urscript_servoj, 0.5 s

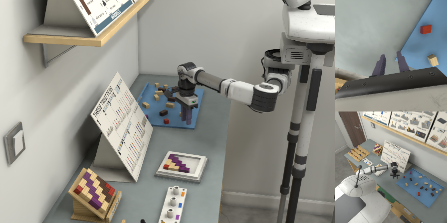R joints -84 97 84 122 81 92 -77, 613 162 921, -1 0 -100, 63 -78 -1, 31. Torso joints 605. Base. Camera 394 1886 1780, 16 -89 -43, -98 -18 1
servoj([-1.4748, 1.6853, 1.4701, 2.1220, 1.4174, 1.6079, -1.3380])
rq_move(183)
set_torso([0.605])
set_base([0.000, 0.000, 0.0000])

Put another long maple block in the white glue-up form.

servoj([-1.1440, 1.7504, 1.5094, 2.1528, 1.3795, 1.5362, -2.0125])
